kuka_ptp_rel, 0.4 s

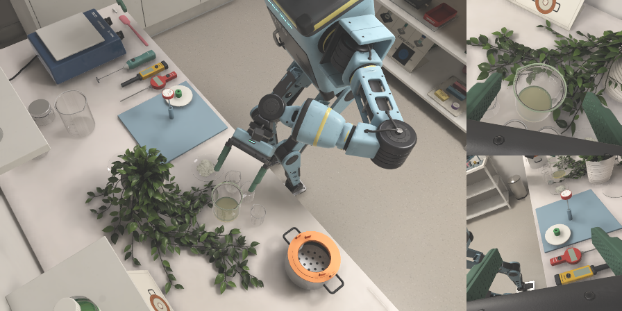R joints 92 41 -28 79 -59 99 -47, 534 -223 1157, -12 89 -44, 99 9 -8, 110. L joints 126 76 -100 129 -142 83 87, 524 420 1042, 71 39 -58, 48 -87 0, 100. Torso joints 420. Camera 815 905 2022, -27 -47 -84, -89 45 4

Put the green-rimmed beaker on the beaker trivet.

R: PTP_REL {A1 -0.03, A2 0.05, A3 0.03, A4 0.04, A5 0.04, A6 0.01, A7 -0.01}
L: PTP_REL {A1 -4.16, A2 -1.47, A3 -1.30, A4 -5.20, A5 -3.39, A6 -4.94, A7 0.78}
